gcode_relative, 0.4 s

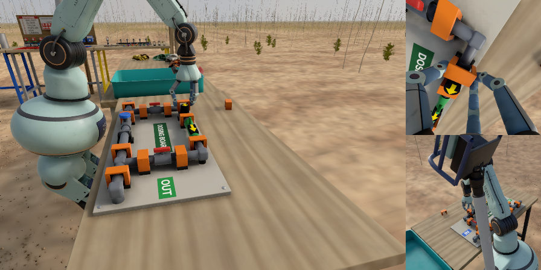R 416 -119 904, 2 1 -100, 100 1 2, 29, tips 0 -56 146, 5 4 147, -5 4 147. Base. Camera 265 -1022 1197, 20 88 -43, 98 -22 -1

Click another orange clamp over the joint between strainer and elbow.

G91 G1 X0.9 Y0.5 Z-28.2 A0.0 B0.0 C0.0 S48.5
